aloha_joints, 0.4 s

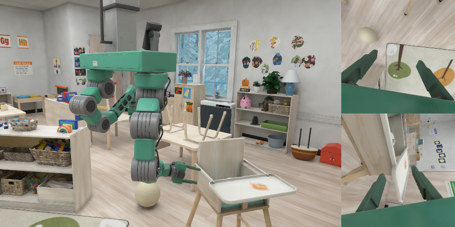R joints -44 -54 34 92 77 83 -16, 342 -214 752, 84 -47 -27, 29 -4 96, 66. L joints 23 -61 90 90 115 156 -147, 309 357 937, 7 -2 -100, -84 -53 -5, 104. Torso joints 248. Base. Camera -628 -1067 1370, 65 73 -20, 75 -66 2
[0.404, -1.056, 1.569, 1.566, 2.015, 2.727, -2.561, 1.00, -0.769, -0.946, 0.591, 1.610, 1.341, 1.440, -0.279, 0.63, 0.248, 0.000, 0.000, 0.000]

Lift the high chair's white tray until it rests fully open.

[0.404, -1.055, 1.569, 1.565, 2.016, 2.726, -2.561, 1.00, -0.633, -0.788, 0.435, 1.376, 0.975, 1.539, 0.104, 0.63, 0.248, 0.000, 0.000, 0.000]
